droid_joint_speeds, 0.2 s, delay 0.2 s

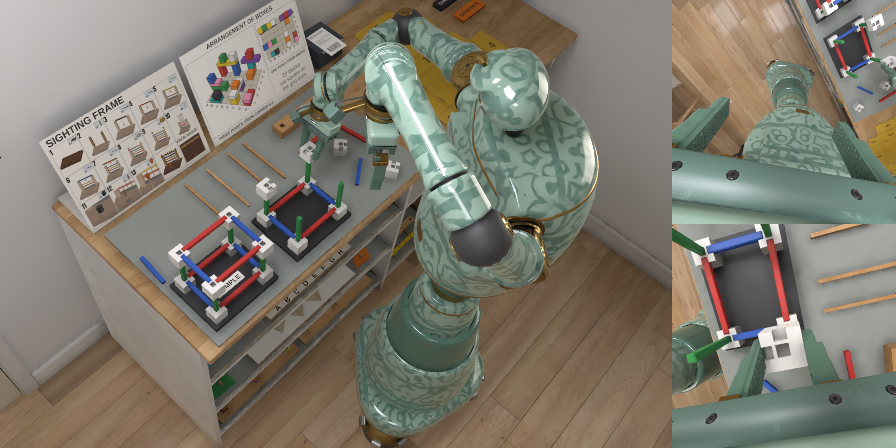R joints 52 66 -65 118 94 -84 28, 403 -283 199, 18 19 -96, 71 -71 0, 38. L joints 150 25 -101 84 -93 141 -172, 326 123 674, 0 0 -100, 0 -100 0, 110. Torso joints 496. Base. Camera 508 889 1612, -10 -55 -83, -100 5 9

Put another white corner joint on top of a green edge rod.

[-0.07, -0.03, -0.02, -0.04, -0.10, 0.08, -0.03, 1.00, 0.00, 0.00, 0.00, 0.00, 0.00, 0.00, 0.00, 0.00, 0.000, 0.000, 0.000, 0.00]
